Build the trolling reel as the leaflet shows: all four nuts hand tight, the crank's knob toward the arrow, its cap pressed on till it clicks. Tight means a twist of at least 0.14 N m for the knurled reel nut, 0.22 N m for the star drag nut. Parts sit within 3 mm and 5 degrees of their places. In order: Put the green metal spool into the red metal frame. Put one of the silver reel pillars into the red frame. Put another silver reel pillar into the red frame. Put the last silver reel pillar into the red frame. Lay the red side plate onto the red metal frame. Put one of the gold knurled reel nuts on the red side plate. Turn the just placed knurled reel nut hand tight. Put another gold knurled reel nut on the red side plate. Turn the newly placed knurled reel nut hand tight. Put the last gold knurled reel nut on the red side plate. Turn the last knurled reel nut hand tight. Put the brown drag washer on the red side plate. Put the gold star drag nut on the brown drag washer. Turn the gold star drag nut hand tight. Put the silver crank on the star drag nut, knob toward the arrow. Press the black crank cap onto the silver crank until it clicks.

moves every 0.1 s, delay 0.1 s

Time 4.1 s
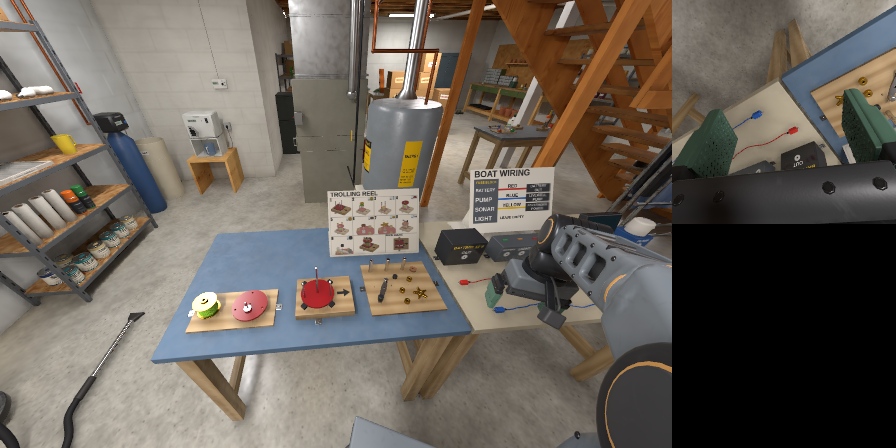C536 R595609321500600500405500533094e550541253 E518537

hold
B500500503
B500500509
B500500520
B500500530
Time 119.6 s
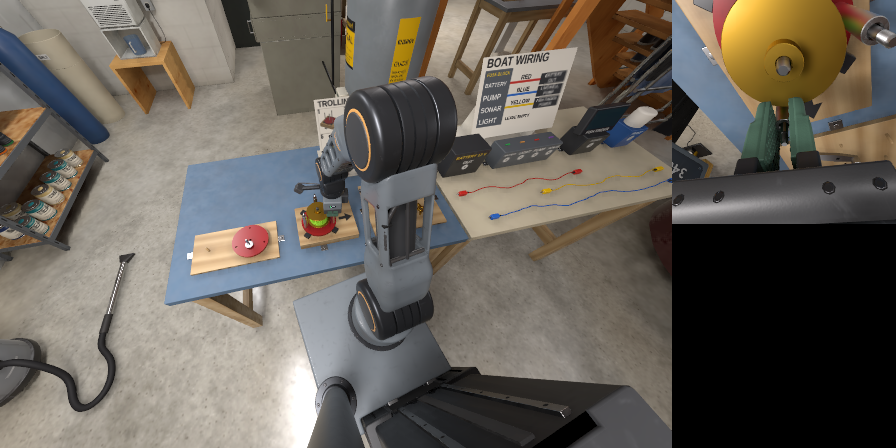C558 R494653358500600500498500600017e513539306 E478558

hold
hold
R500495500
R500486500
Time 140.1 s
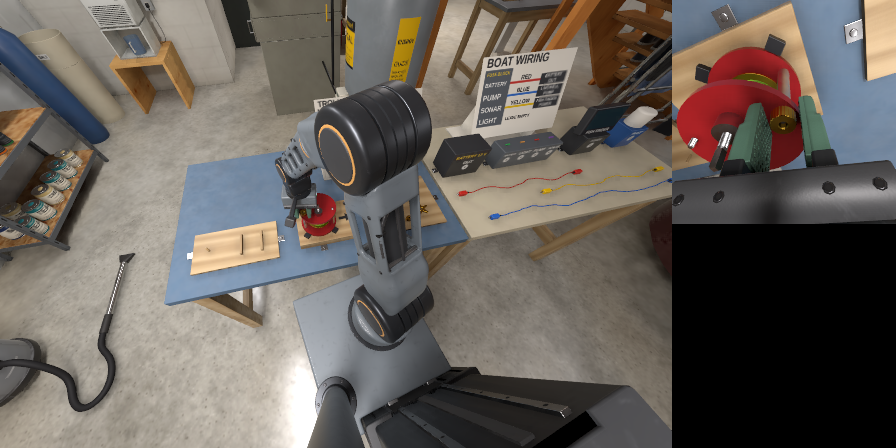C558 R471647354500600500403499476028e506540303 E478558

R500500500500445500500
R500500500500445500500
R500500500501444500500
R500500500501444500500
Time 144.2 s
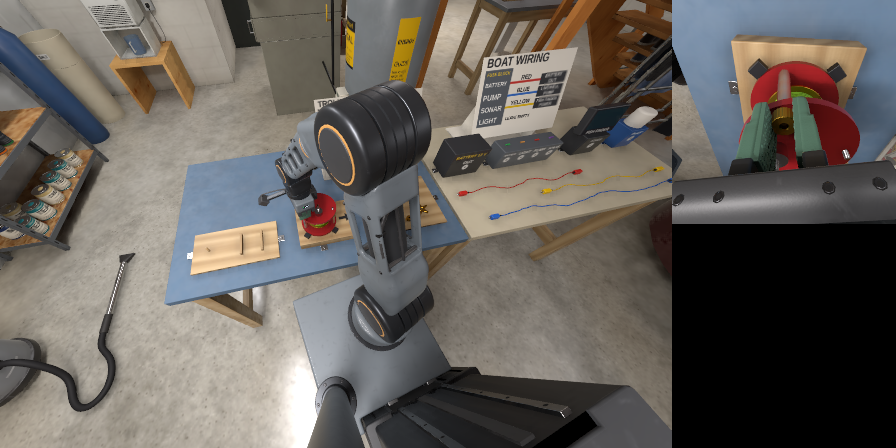C558 R471647353500600500479500598018e505540303 E478558

R500500501500559500500
R500500501500555500510
R500500501500534500509
R500500500500512501500
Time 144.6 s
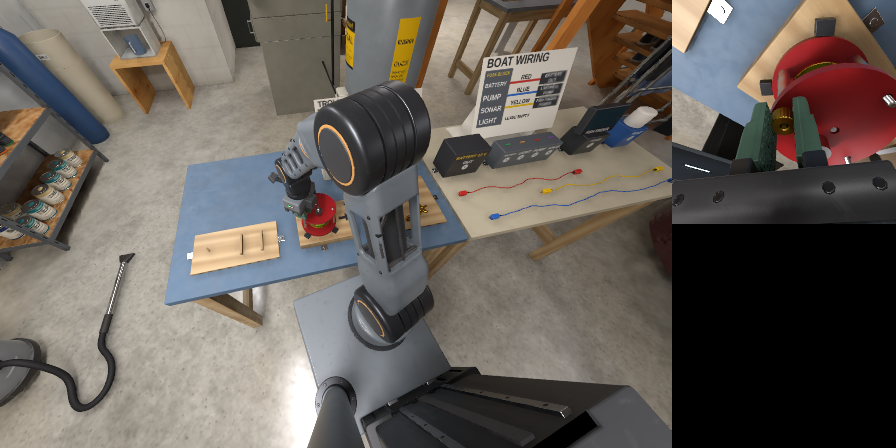C558 R471647354500600500557500582019e505540303 E478558

hold
R501500500500496500500
R500500500500476499500
R500500500500455500500
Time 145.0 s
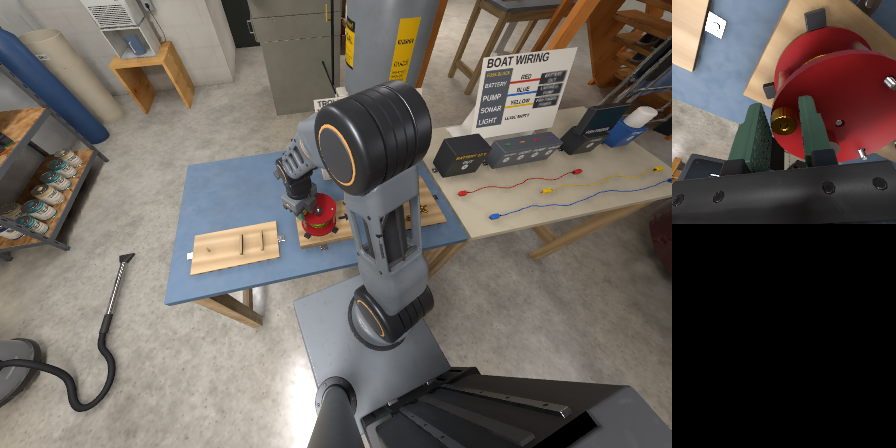C558 R471647354499600500555500583027e505540303 E478558

R500500500500446500500
R501500500500445500500
R500500500500444500500
R500500500500444500500
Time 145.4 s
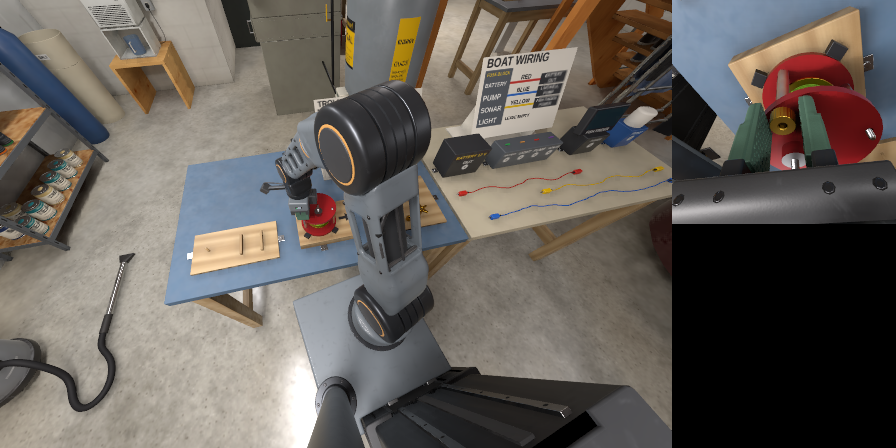C558 R471647354499600500478500598027e506540303 E478558

R500500500501444500500
R500500500501444500500
R500500500500444500500
R500500500500445500500
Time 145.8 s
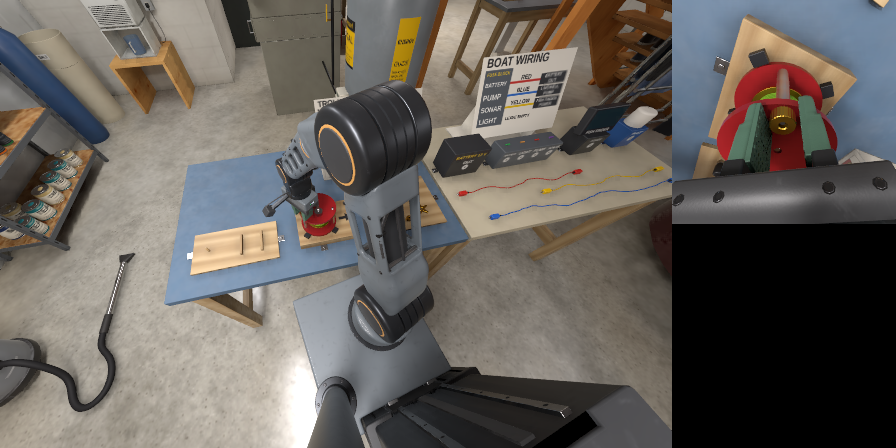C558 R471647354499600500412499548027e506539303 E478558

R500500500500445500500
R500500500500444500500
R500500500500444500500
R500500500501444500500
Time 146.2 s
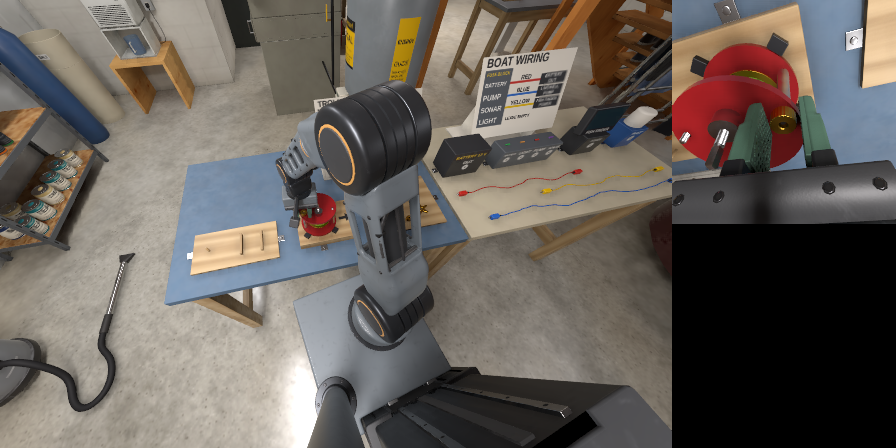C558 R471647354499600500406499466027e506540303 E478558

R500500500501445500500
R500500500500444499500
R500500500500444499500
R500500500500445500500
